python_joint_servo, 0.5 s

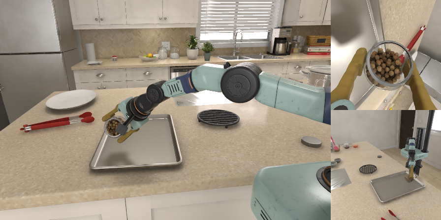R joints -51 66 45 0 17 -93, 427 456 87, 49 60 -63, 35 53 78, 68. Torso joints 769. Camera -205 369 375, 93 -11 -35, -12 -99 -2
arm.servo_j([-0.893, 1.160, 0.789, -0.006, 0.302, -1.623])
arm.gripper.move(0.068)
torso.move(0.769)

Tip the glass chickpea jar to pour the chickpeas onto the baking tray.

arm.servo_j([-0.881, 1.167, 0.923, -0.052, 0.032, -2.125])
arm.gripper.move(0.058)
